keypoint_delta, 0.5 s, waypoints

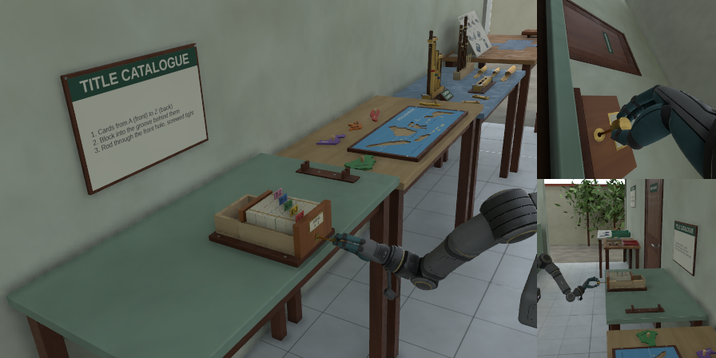R 125 639 1069, -82 0 57, -36 -77 -52, 16, tips 12 24 104, 19 51 105, 5 53 105. Base. Camera 677, -3 39 92, 100 7 0

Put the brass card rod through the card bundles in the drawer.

R479499515498463498502533503t502524490i499489496m499489496 B500500500
